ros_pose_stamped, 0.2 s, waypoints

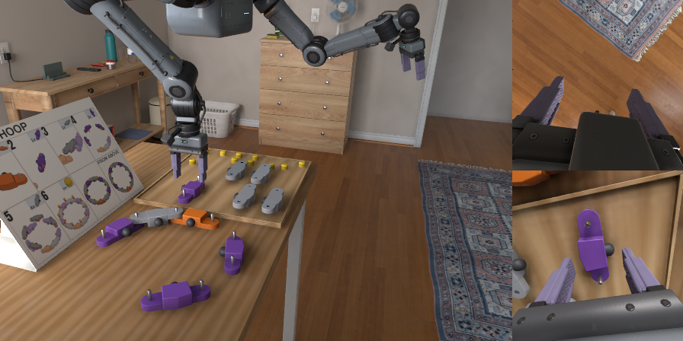R 148 -416 67, 0 0 -100, -99 -13 0, 68. L 639 354 280, 21 28 -94, 57 -81 -11, 94. Base. Camera 762 -1337 561, -37 84 -40, 91 41 2
right_pose: {position: {x: 0.1484, y: -0.4158, z: 0.0674}, orientation: {x: 0.752, y: -0.659, z: 0.001, w: 0.001}}
right_gripper: {position: 0.0681}
left_pose: {position: {x: 0.6395, y: 0.3543, z: 0.2801}, orientation: {x: -0.942, y: -0.286, z: -0.144, w: 0.103}}
left_gripper: {position: 0.0940}
base: {forward: 0.0000, left: 0.0000, turn_left: 0.000}

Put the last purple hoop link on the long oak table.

right_pose: {position: {x: 0.1493, y: -0.4162, z: 0.0523}, orientation: {x: 0.752, y: -0.659, z: 0.001, w: 0.001}}
base: {forward: -0.0002, left: 0.0001, turn_left: 0.000}
